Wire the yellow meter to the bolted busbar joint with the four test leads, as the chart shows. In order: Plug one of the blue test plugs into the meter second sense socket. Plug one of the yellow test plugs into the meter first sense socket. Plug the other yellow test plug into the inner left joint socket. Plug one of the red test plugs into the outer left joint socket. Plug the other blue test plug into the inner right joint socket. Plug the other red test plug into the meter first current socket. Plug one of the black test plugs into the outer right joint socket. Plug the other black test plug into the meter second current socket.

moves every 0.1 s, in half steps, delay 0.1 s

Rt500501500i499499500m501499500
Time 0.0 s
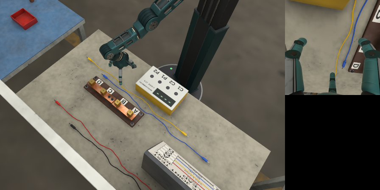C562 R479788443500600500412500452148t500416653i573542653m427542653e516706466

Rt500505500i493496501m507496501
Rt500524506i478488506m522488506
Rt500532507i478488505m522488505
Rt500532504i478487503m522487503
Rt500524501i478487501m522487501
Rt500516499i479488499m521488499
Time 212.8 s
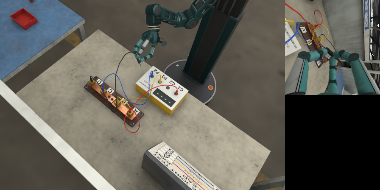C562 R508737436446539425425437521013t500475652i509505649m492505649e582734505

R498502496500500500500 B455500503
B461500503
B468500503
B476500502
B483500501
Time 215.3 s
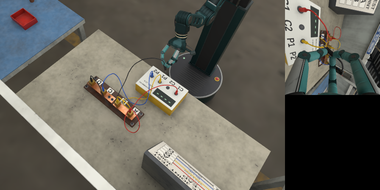C562 R541744422451557434441422477013t500475652i509505649m492505649e599726497

R517534460532484503500
R520532470530486504500
R520530476528486502500
R517532483524488500500
R513536491518490501500
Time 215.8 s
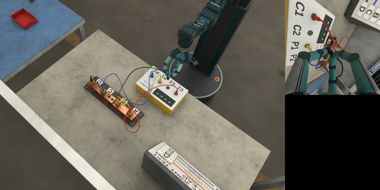C562 R546753413457572446448431450013t500475652i509505649m492505649e599718486

R508542497510494501500
R502546498504498500500
R500548500
R500544500
R502528502
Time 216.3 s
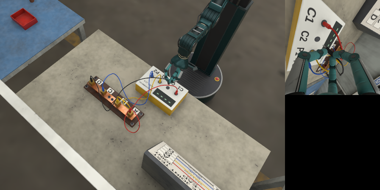C562 R547765412459576449450435443013t500475652i509505649m492505649e600719485

hold
R500500500
hold
hold
hold
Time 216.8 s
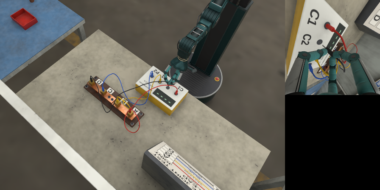C562 R547767412459576449450435443013t500475652i509505649m492505649e600719485

hold
hold
hold
R502512500502500504500
R504524500504500506500
R504526500504500506500
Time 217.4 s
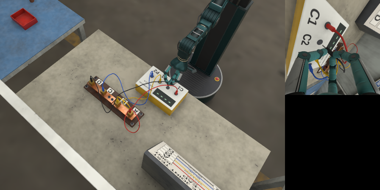C562 R547769412457576450451434442013t500475652i509505649m492505649e601719485

R502516500
R498510500
R496506500
R494504498
R496504500
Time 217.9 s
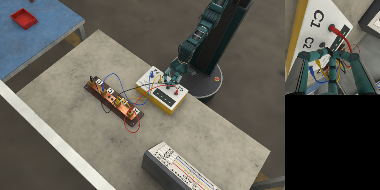C562 R547772412456575451452434442013t500475652i509505649m492505649e601719485

R500504500
R502504504
R506502505
R509500509
R509500509
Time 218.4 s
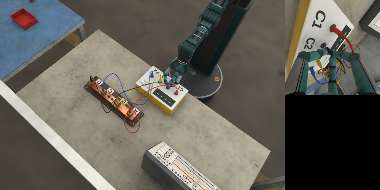C562 R548773413456575451452434442012t500475652i508505649m493504649e602720486

R509502511
R507504509
R507506507
hold
hold
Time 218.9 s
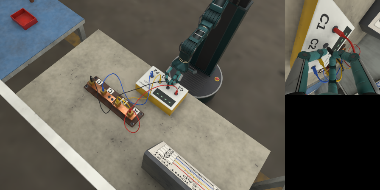C562 R549773415456575450452434442013t500475652i508505649m492504649e603723488

R502504502
hold
hold
R502510502
R500518502
R502524502
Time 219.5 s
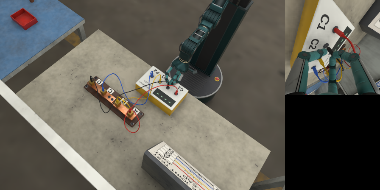C562 R549773415456575450452433442013t500475652i508505649m492504649e603723488

R500526502
R500528502
R500534502
R500534502
R502534502
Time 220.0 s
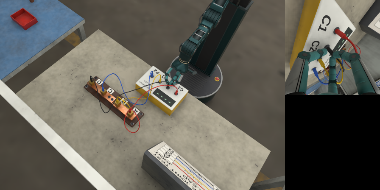C562 R549775415455573449453432444013t500475652i509505648m492505649e603723488

R500532502
hold
hold
R502526504
R502524504
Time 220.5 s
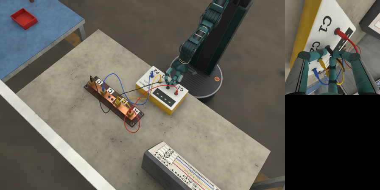C562 R549776415455573449453432443014t500475652i509505649m491505649e604723488

R504524504
R504520504
hold
hold
R502506502
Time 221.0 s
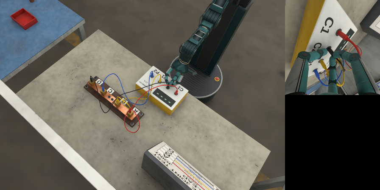C562 R550777415455574450453433443014t500475652i509505649m491505649e604724489

R502498500
R500496498
R500494498
R500494500
hold
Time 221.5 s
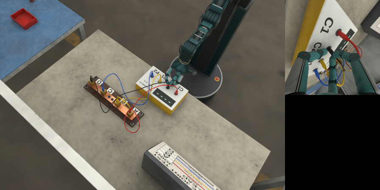C562 R550776415456575451452434442013t500475652i509505649m492505649e604723488

hold
Ri509505499m491505499
hold
R500496502i509505499m491505499
Ri506504502m493504502
Ri501501503m498501503
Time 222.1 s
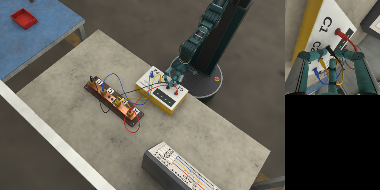C562 R550775415456575451452434442025t500475652i517510647m484509648e604723488

Ri498499503m501499503
R500502500i497498503m502499503
Ri498499502m502499502
hold
hold
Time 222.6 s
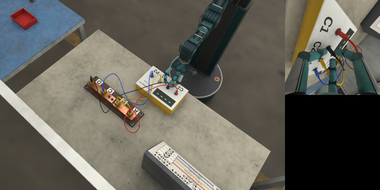C562 R550776415456575451452434442025t500475652i516509652m484509653e604723488

hold
hold
hold
R502500500
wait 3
R507486509t500498500i508505500m492505500
R513468517498500500500t500492500i513507500m487507500
R522448524493500507500t500487500i516509500m484509500
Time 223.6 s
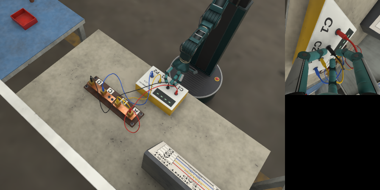C562 R551773417456575451452434442036t500472652i522513652m478513653e605725490

R527436530487500511500t500490500
R531430534479500518500
R533430535476500520500
R533432535476500520500
R529436536478500520500
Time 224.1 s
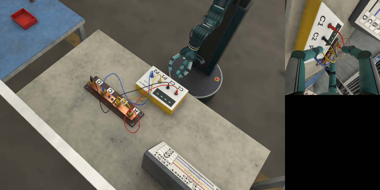C562 R559755425447559439463419455060t500462652i533519652m467519653e615735502

R524448528479500518500
R520462520483500515500
R511480511491500509500
hold
hold
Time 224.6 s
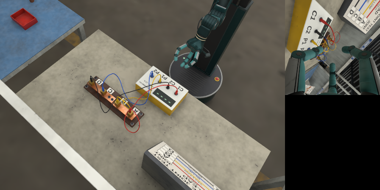C562 R563746430442546433471411465060t500462652i533519652m467519653e620739510

hold
hold
hold
hold
hold
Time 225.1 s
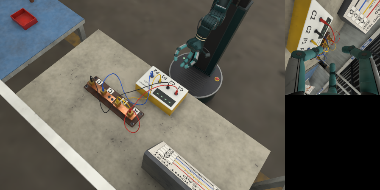C562 R563746430442546433471411464060t500462652i533519652m467519653e620739510

hold
hold
hold
hold
hold
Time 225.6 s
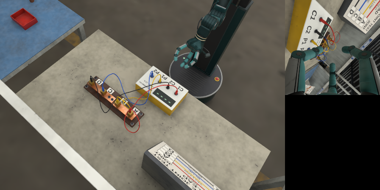C562 R563746430442546433471411464060t500462652i533519652m467519653e620739510

hold
hold
hold
hold
hold
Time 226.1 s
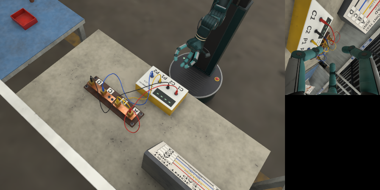C562 R563746430442546433471411464060t500462652i533519652m467519653e620739510

done
